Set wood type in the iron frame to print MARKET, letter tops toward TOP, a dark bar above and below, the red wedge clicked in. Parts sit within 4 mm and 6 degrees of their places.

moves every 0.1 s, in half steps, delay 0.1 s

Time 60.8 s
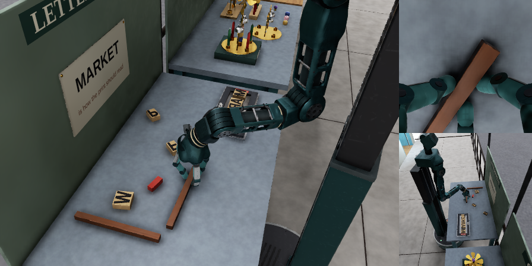C540 R503706434500600500596500472024t500480654i518510653m482510653e581648454

Rt500519488i478487485m521488485
Rt500526484i473484480m526485480
Rt500526486m523487483
Ri481489485m519489486
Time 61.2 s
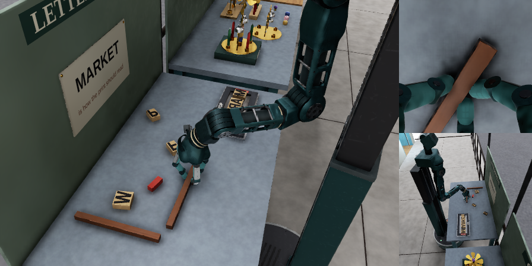C540 R503707434500600500596500472012t500476653i508505647m492505647e581648454

Rt500529485i484491488m515491489
hold
hold
R500466502500502500500
R504432507500508500500
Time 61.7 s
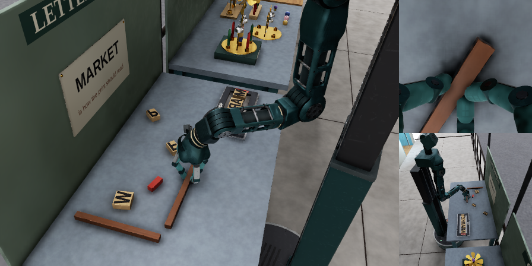C540 R503706434500600500596500471011t500475653i507504647m493504646e581648454

R514418525499534502500
R528428549500562500500
R535458564500586500500
R539486569500598500500
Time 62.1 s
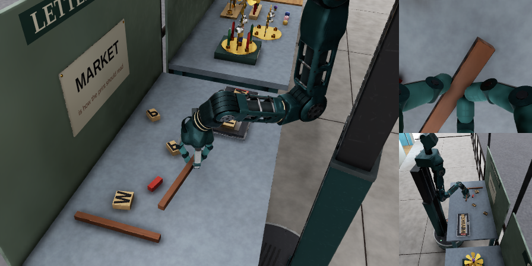C540 R507691441499600500583500444011t500475653i507504647m493504646e582647454

R539502571500604500500
R536504568500604500500i485490488m515490489
R530502565500602500500i485490488m515490489
R518496568501602504500i485490489m515490489
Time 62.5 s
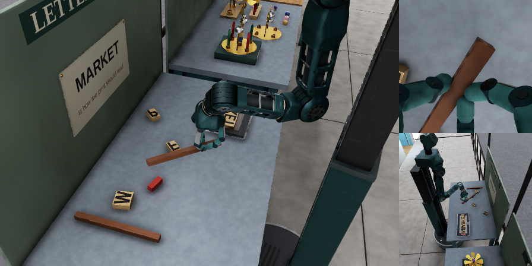C540 R514691455498600499525500403011t500475653i507504647m493504646e582648452

R487490583503600520500i486490489m514490489
R458486600506598534500i486490489m514490489
R451486614505594540500i486490488m514490488
R456488621504594542500i486490488m514490488
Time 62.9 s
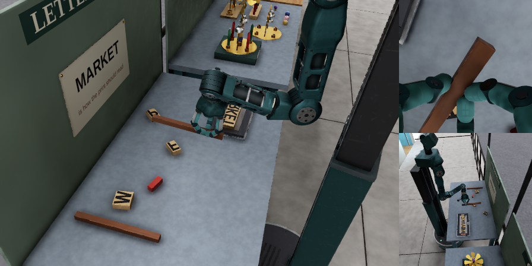C540 R510688473483598506456498410011t500475653i507504647m493504647e575648450

R470492620500594543500i486489489m514490489
R482496617496594544500i486489489m514489489
R493498611492592545500i486489489m514489489
R499494603490592545500i486489489m514489489
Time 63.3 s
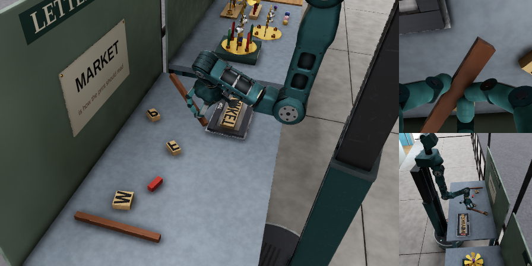C540 R504687497463590522414475456011t500475653i507504647m493504647e568648452

R502484596489592548500i486489488m514489488
R501472592487590550500i486489488m514489488
R502464586486586553500i486489488m514489488
R502458578484584553500i487489489m514489489
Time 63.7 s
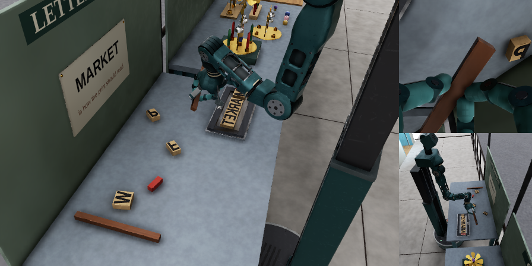C540 R504683518454578542419443517011t500475653i507504647m493504647e564647457

R502456563478584554500i487489489m514489489
R503460549470582554500i487489488m514489488
R503464532461580552500i487488488m514489488
R507470521454576550500t500530484i487488489m513488488
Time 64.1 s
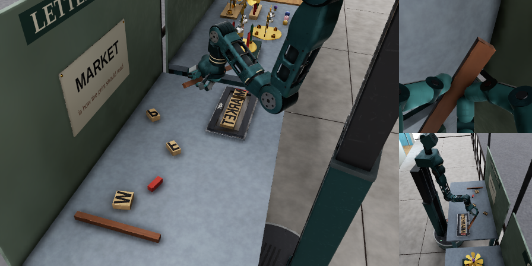C540 R504674530455570556470429564011t500475653i507504647m493504647e563647462

R515476511449576545500i487488489m513488488
R526484504442574540500i487488489m513488488
R544492502438574533500i487488489m513488488
R563502506436576523500i487488489m513488488
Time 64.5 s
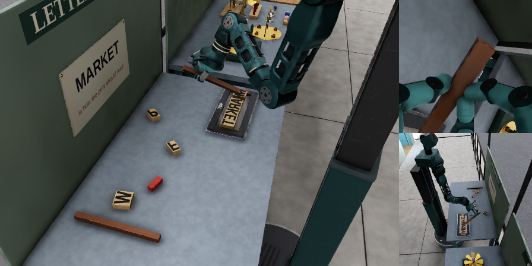C540 R508670532462578550530459586011t500475653i507504647m493504647e564646466

R588516508437578513500i487488489m513488488
R609528509441580503500i488488489m513488488
R621546500447576494500i488488489m513488488
R622562488450568487500i488488489m513488488
